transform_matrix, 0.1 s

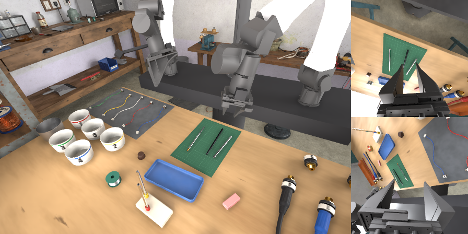R 329 -162 167, 28 48 -83, -56 -62 -55, 75. L 276 91 84, 25 -9 -96, -35 92 -18, 33. Camera 763 246 474, -62 -48 -62, -55 83 -10
right matrix: 0.780 -0.562 0.275 0.329 -0.618 -0.622 0.482 -0.162 -0.100 -0.546 -0.832 0.167; gripper: 0.075
left matrix: -0.904 -0.347 0.249 0.276 -0.379 0.921 -0.092 0.091 -0.197 -0.178 -0.964 0.084; gripper: 0.033

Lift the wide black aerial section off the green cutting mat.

right matrix: 0.752 -0.605 0.264 0.336 -0.645 -0.591 0.485 -0.162 -0.137 -0.534 -0.834 0.165
left matrix: -0.911 -0.253 0.326 0.277 -0.288 0.956 -0.063 0.081 -0.296 -0.151 -0.943 0.074
